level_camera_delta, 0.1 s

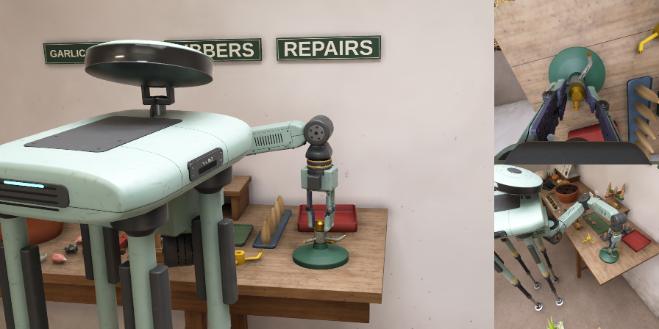R 168 616 1681, 0 100 0, -89 0 45, 35. Base. Camera 720, -1 26 97, 100 4 0

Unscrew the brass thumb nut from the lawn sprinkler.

R500500500500556500500 B500500500
